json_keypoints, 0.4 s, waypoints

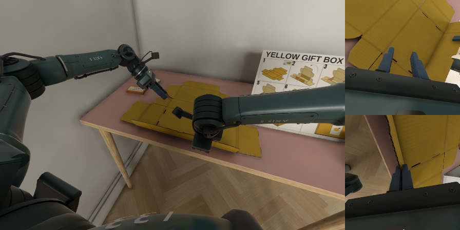R 430 59 59, 43 2 -90, 90 5 43, 3. L 565 274 105, 20 -63 -75, -86 -48 18, 38. Base. Head 24 41. Camera 107 34 435, 69 30 -65, 40 -92 0
{"right": {"points": [378.8, 56.9, 167.5, 419.8, 58.6, 54.1, 440.1, 59.8, 63.7]}, "left": {"points": [541.4, 350.2, 194.4, 540.1, 260.1, 110.1, 589.6, 287.9, 99.4]}, "base": [0.0, 0.0, 0.000], "head": [0.411, 0.714]}

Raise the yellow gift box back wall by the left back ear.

{"right": {"points": [436.5, 79.9, 179.7, 442.0, 79.3, 59.4, 461.8, 79.1, 61.9]}, "left": {"points": [568.0, 405.5, 201.8, 581.5, 308.5, 124.9, 627.0, 353.2, 105.5]}}
